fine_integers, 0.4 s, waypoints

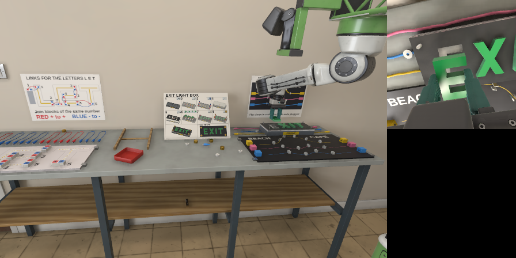R 902 -62 113, 0 0 -100, 0 -100 0, 40. Base. Camera -378 644 537, 93 -11 -36, -11 -99 2
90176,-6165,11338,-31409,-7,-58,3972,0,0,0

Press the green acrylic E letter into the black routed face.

90168,-6106,11006,-31434,-8,-64,72,56,-98,-4
